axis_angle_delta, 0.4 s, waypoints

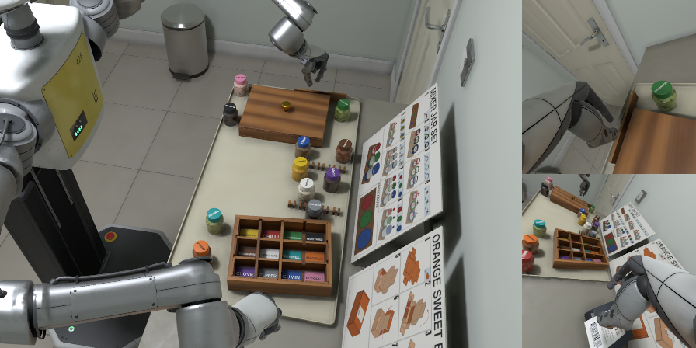R 614 -442 195, -1 0 -100, 57 82 -1, 32, tips 13 17 134, 16 84 135, 7 47 80, -11 44 72. L 654 450 82, 2 2 -100, -69 -72 -3, 5, tips 16 -35 134, 17 -66 136, 7 -47 80, -11 -44 71. Base. Camera 694 -827 1099, -11 64 -76, 99 16 0

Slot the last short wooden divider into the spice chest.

right position: 0.0 0.0 0.0; rotation: 1.00 0.01 -0.06 0.1; gripper: 3.1; thumb: 0.0 0.0 0.0; index: 0.0 0.0 0.0; middle: 0.0 0.0 -0.1; ring: 0.0 0.0 0.0
left position: 6.1 -0.3 -0.7; rotation: 0.05 -0.01 1.00 32.4; gripper: 0.5; thumb: 0.0 -0.1 0.0; index: -0.1 -0.1 0.0; middle: 0.0 0.0 -0.1; ring: 0.0 0.0 0.0
base: 0.0 0.0 0.0
